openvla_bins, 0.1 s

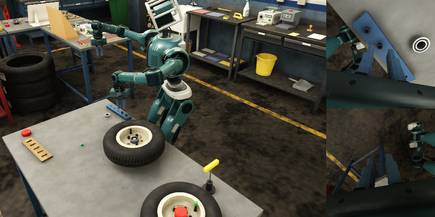R -469 -407 1939, -1 85 52, 94 -17 30, 20. L -262 -10 1634, 0 85 52, -100 -5 7, 24. Base. Camera 922, 1 -85 -53

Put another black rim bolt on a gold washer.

128 128 128 128 128 128 45 128 129 129 128 128 128 57 128 128 128
